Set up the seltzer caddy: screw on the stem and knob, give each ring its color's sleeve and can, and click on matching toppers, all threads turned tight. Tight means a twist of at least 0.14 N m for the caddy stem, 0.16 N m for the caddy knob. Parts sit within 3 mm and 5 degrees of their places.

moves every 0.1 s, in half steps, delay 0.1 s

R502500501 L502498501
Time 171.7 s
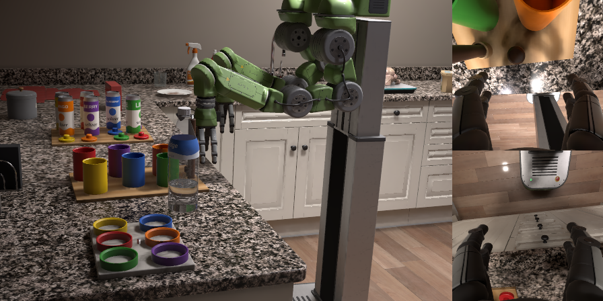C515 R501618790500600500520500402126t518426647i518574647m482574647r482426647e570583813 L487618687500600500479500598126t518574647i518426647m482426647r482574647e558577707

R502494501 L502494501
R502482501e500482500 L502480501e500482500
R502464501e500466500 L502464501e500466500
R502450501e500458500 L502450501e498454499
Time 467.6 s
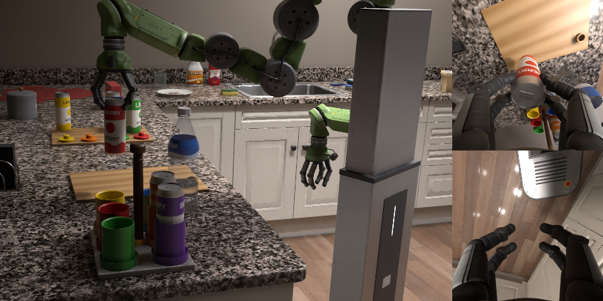C515 R589662752500600501422500438040t518472647i518528646m482528646r482472646e643588698 L426572638501599489600499501035t519525646i518474646m482472646r482530646e499534650

Li502525491m502528490r502470489 B469514499
Li502525490m502528490r502470489 B476511499
Li502525490m502528490r502470489 B484507499
Li502525490m502528490r502470489 B491504500
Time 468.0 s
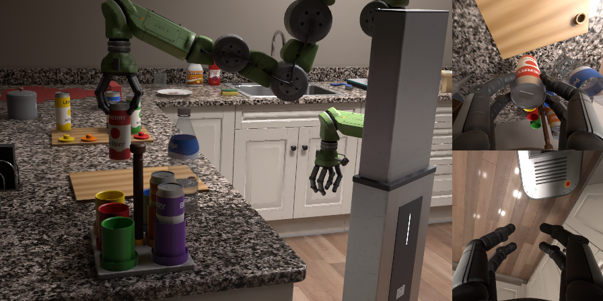C515 R595662738500600501421500438040t518472647i518528646m482528646r482472646e648588684 L432572625501599489600499501035t519525646i518474646m482472646r482530646e505534636

Lt499486495i502525490m502528490r502470489
Li502525490m502528490r502470489
Li502525491m502528490r502470489
Li502525491m502528490r502470489
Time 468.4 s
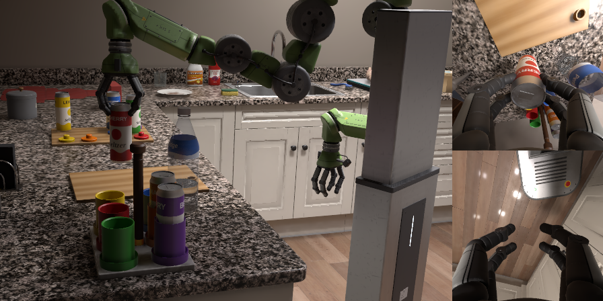C515 R596662736500600501421500438040t518472647i518528646m482528646r482472646e649588682 L433572623501599489600499501035t519525646i518474646m482472646r482530646e505534634

Li503525491m503528490r503470489
Li503525490m503528490r503470489
Li503525490m503528490r503470489
Li503525491m503528490r503470489
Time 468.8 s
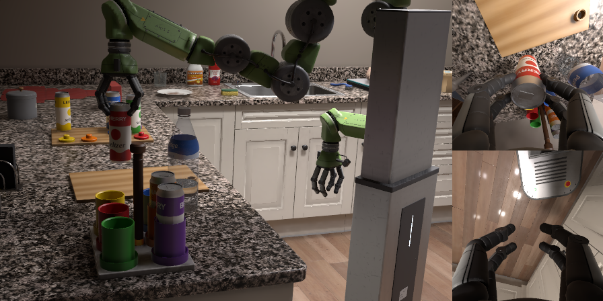C515 R596662736500600500421500438040t518472647i518528646m482528646r482472646e649588682 L432573623501599489600499501035t519525646i518474646m482472646r482530646e505534634

Li503525491m503528490r503470489
Li503525491m503528490r503470489
L504492499500498500500i503525490m503528490r503470489
L500474488500490500500i503525490m503528490r503470489e489486494
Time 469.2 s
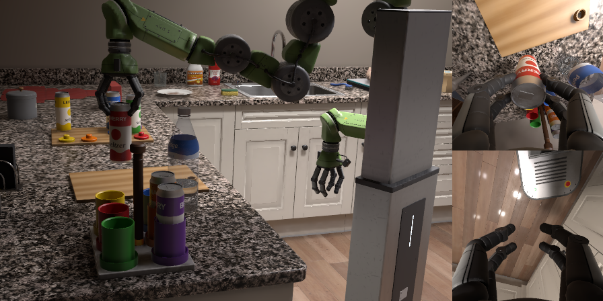C515 R596662736500600500421500438040t518472647i518528646m482528646r482472646e649588682 L432573623501599489600499501035t519525646i518474646m482472646r482530646e505534634

L493456473500480502500i503525491m503528490r503470489e477472488
Re500496500 L484454448502470502500i503525491m503528490r503470489e471462475
L481462428502462502500i503525491m503528490r503470489e461468464
L483472416502458502500i503525490m503528490r503470489e464474458
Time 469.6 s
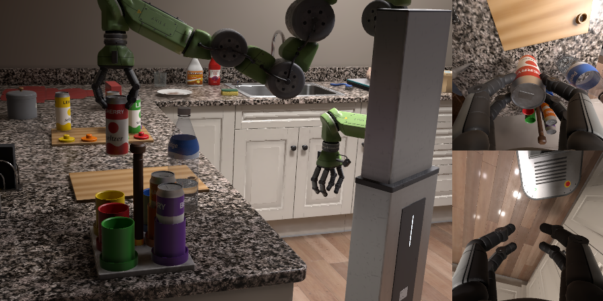C515 R596662736500600500421500438040t518472647i518528646m482528646r482472646e649587682 L430566618502599490599500514035t519525646i518474646m482472646r482530646e502529631

L488478413502458502500i503525490m503528490r503470489
L498484413502458502500i503525491m503528490r503470489
L505488414501458504500i503525491m503528490r503470489e486490454
L509488413501456504500i503525491m503528490r503470489e486496454
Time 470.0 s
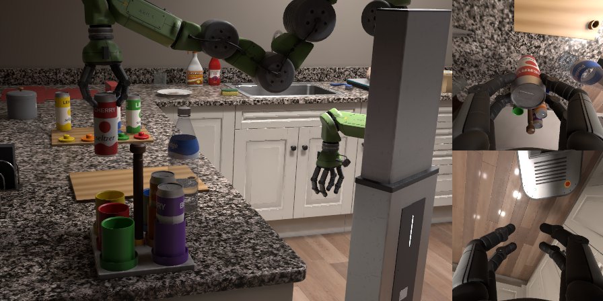C515 R596662736500600500421500438040t518472647i518528646m482528646r482472646e649587682 L427563600505600493590499544035t519525646i518474646m482472646r482530646e496523622

L508490411500456502500i503525491m503528490r503470489e487492452
L510494411498458500500i503525491m503528490r503470489e487492452
L514500410498458500500i503525490m503528489r503470488e489496451
L519506413498458500500i503525490m503528489r503470488e493498452
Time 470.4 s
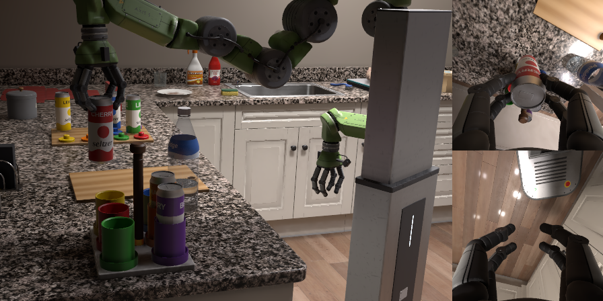C515 R596662736500600500421500438040t518472647i518528646m482528646r482472646e649588682 L428561581506600495572499570035t519525646i518474646m482472646r482530646e493521612

L523510415496458499500i503525490m503528490r503470488e498498454
L532516417496458499500i503525490m503528490r503470488e502502455
L536520420498458498500i503525490m503528490r503470488e506504454
L541524425498458498500i503525491m503528490r503470489e511508457
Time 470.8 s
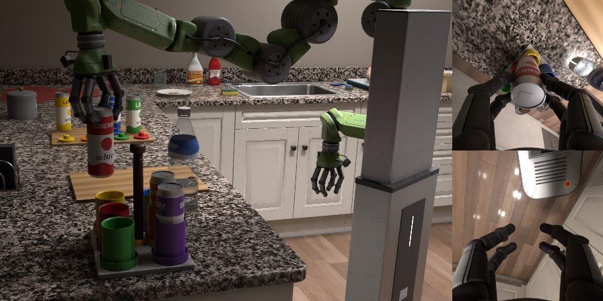C515 R596662736500600500421500438040t518472647i518528646m482528646r482472646e649588682 L432565563509600496547499588035t519525646i518474646m482472646r482530646e492521602

Re502500502 L542528431498460498500i503525491m503528490r503470489e513514461
L537526447498468500500i503525490m503528490r503470488
L528522462498476500500i503525490m503528490r503470488
L516512485i503525490m503528490r503470488
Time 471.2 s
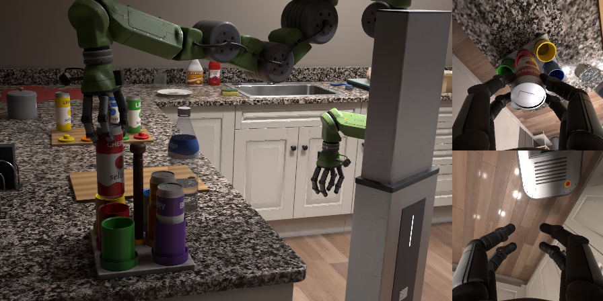C515 R596662736500600501421500438040t518472647i518528646m482528646r482472646e649589682 L440572547511599498518500598035t519525646i518474646m482472646r482530646e495524592

L508500497500496500500i503525491m503528490r503470489
L503494504i504525490m504528490r503470489
Li504525490m504528490r504470489
Li504525490m504528490r504470488
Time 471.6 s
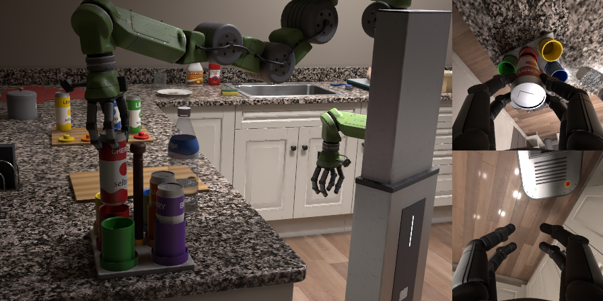C515 R596662736500600500421500438040t518472647i518528646m482528646r482472646e649589682 L441573546511599499514500599035t519525646i518475646m482472646r482530646e496524592

Li504525490m504528490r504470488
L504508501i504525490m504528490r504470489
L504532499500500502500i504525490m504528490r504470489
L504556501502500502500i504525490m504528490r504470488
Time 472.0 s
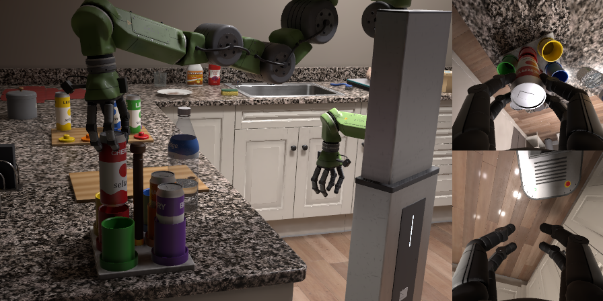C515 R596662736500600500421500438040t518472647i518528646m482528646r482472646e649589682 L441575546511599499514500599035t519525646i518475646m482472646r482530646e496525592

L502570502i504525490m504528490r504470488
L502572502i504525490m504528490r504470488
L502570502i504525490m504528490r504470488
L502556502i504525490m504528490r504470488
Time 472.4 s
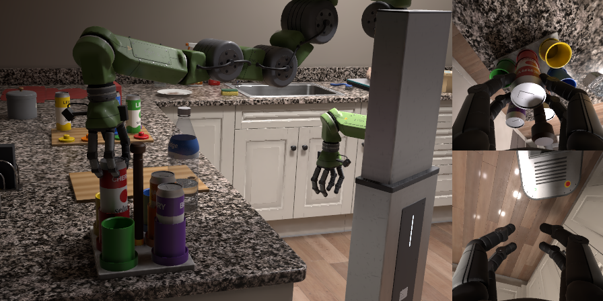C515 R596662736500600500421500438040t518472647i518528646m482528646r482472646e649589682 L441592545511599500514499599035t519525646i518475646m482472646r482530646e496536592

L505538503i504525490m504528490r504470489
L504518501i504525490m504528490r504470489
L504504501i504525490m504528490r504470488
Li504525490m504528490r504470488
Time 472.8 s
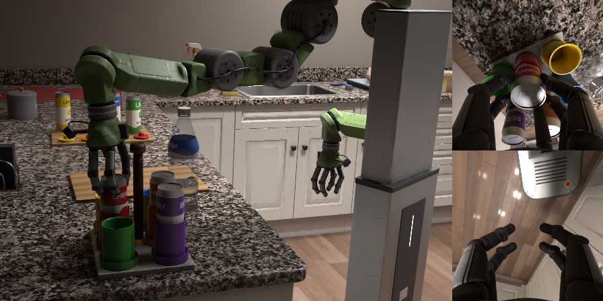C515 R596662736500600500421500438040t518472647i518528646m482528646r482472646e649589682 L441598545510599500514499599035t519525646i518475646m482472646r482530646e497539592

Li504525490m504528490r504470488
Li504525490m504528490r504470489
Li504525490m504528490r504470489
Li504525490m504528490r504470489
L501498504i504525490m504528490r504470488
Lt498486495i504525490m504528490r504470488
Li504525490m504528490r504470489
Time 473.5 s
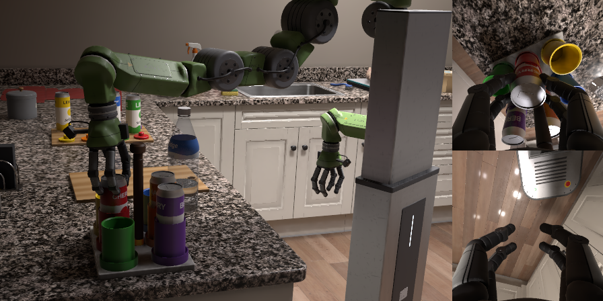C515 R596662736500600500421500438040t518472647i518528646m482528646r482472646e649589682 L441598545510599500514499599035t519525646i518475646m482472646r482530646e497539592

Li504525490m504528490r504470489
Li504524490m504528490r504470488
L502500502t499489497i503519494m503521494r503477493
Lt500496499i501507498m501508498r501492498
Lt500501500i500499500m500499500r500501500
Lt500501500i500499500m500499500r500501500
Lt500502500i500499500m500499500r500501500
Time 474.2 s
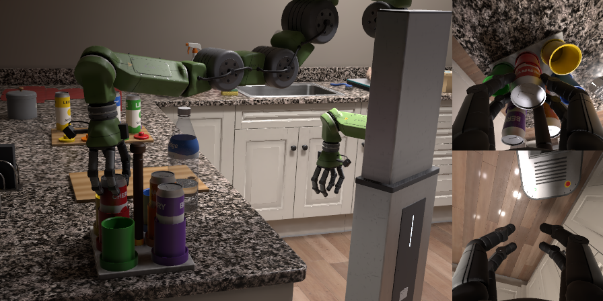C515 R596662736500600500421500438040t518472647i518528646m482528646r482472646e649589682 L441598546510599500514499599038t518527646i518473646m482470646r482531646e497539592

Lt500502500i500498500m500499500r500502500
Lt500507500i500493500m500495500r500505500
Lt500510500i500489500m500491500r500509500
Lt500508501i500492501r500505501
Lm500497501r500501501
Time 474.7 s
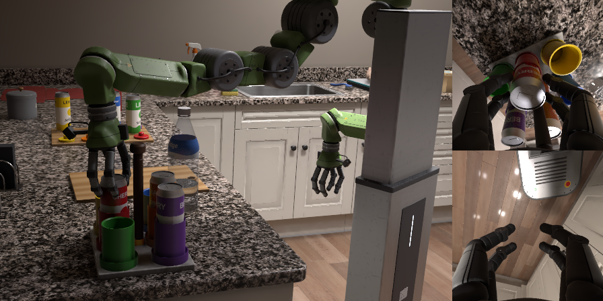C515 R596662736500600500421500438040t518472647i518528646m482528646r482472646e649589682 L441598546510599500514499599051t518534646i518466646m482465646r482537646e497539592

Lr500499500
Lm500501500
L502494502m500501500
L502474502
L501448504e498480502
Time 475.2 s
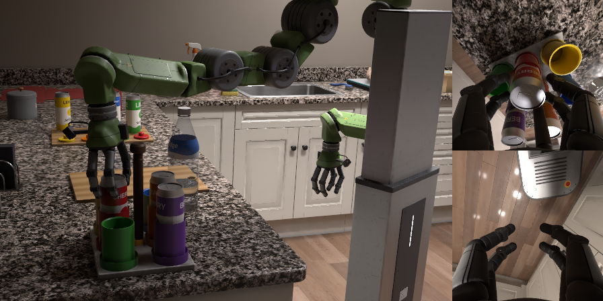C515 R596662736500600500421500438040t518472647i518528646m482528646r482472646e649589682 L441598546510599500514499599060t518538647i518462647m482462647r482538647e497538592

L494428509500506502500
L485416519500514502500
L471398532500530502500
L461390546500546502500
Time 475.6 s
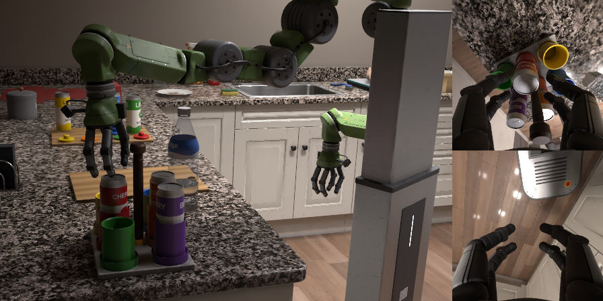C515 R596662736500600501421500438040t518472647i518528646m482528646r482472646e649589682 L439585547509600499519499598060t518538647i518462647m482462647r482538647e496533593

L453390563501556504500
L451404580503560504500e474446535
L452426596505562505500e475464543
L452448608505564505500e480480548
